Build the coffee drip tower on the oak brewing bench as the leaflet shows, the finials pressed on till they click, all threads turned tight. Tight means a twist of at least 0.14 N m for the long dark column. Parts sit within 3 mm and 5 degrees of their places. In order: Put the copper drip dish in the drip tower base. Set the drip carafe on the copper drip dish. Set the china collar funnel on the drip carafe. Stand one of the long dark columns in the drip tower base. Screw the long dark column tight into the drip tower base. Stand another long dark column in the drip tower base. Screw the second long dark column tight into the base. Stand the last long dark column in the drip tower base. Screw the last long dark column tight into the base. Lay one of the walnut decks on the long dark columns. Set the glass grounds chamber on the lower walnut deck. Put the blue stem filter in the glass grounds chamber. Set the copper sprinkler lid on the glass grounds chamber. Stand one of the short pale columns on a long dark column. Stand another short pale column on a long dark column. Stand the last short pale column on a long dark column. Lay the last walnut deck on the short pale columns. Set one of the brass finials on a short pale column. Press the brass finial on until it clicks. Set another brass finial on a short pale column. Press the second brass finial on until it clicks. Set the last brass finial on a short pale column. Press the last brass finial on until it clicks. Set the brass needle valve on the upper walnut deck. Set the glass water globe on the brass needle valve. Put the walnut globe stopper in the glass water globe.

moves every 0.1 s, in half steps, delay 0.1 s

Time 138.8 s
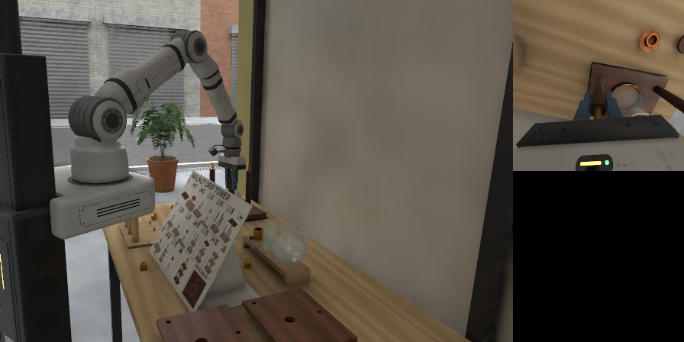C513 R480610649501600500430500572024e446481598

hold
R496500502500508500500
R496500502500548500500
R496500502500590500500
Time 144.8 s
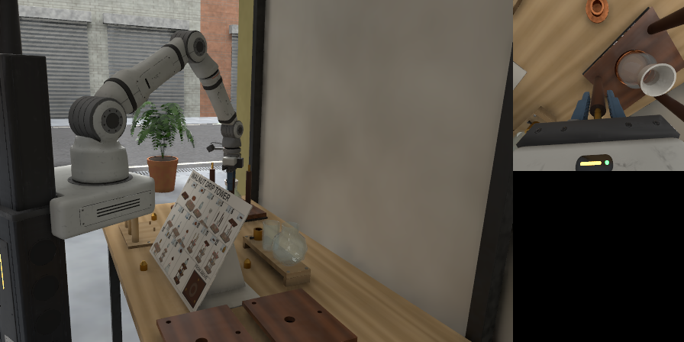C513 R480610649501600500497500600031e446481599

R500500500500382500500
R500498500500390500500
R500498500500428500500
hold
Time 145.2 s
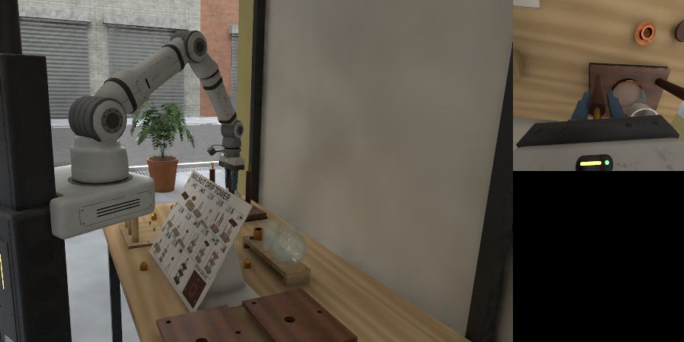C513 R480610649501600501432500573031e446481598

R500500500
R500500500500500500500
hold
R500500500500500500486
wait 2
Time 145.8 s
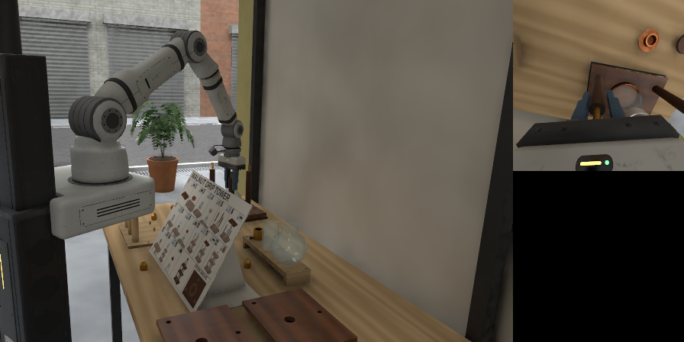C513 R480610649501600500430500572027e446481598

hold
R497500501500508500500
R497500501500546500500
R497500501500588500500
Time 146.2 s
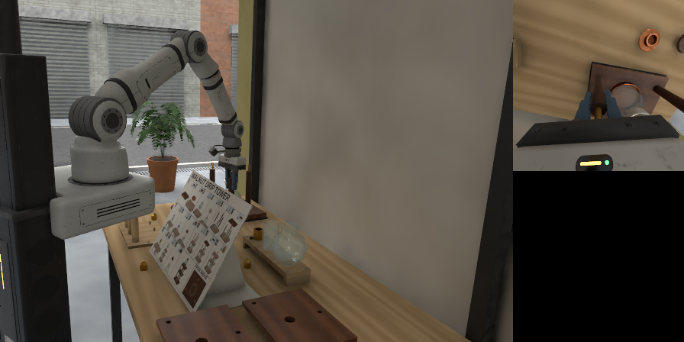C513 R480610649501600500432500573023e446481598

R496500502500614500500
R496500502500620500500
R496500502500620500500
R496500502500620500500
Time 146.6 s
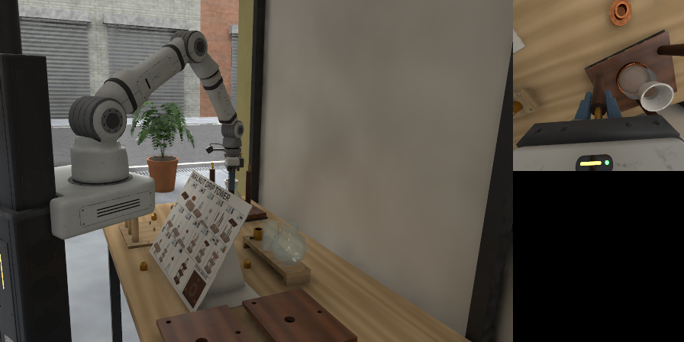C513 R480610649501600500495500600023e446481598

R496498502500620500500
R496498502500620500500
R496498502500618500500
R496498502500618500500
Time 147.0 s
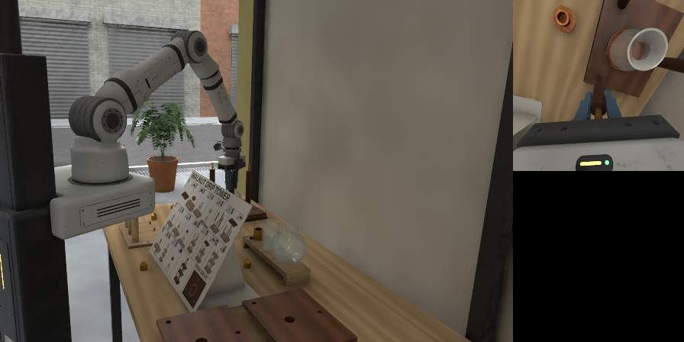C513 R480610649500600500571499570023e446481598

R496498502500620500500
R498498503500620500500
R498498503500620500500
R498498503500620500500
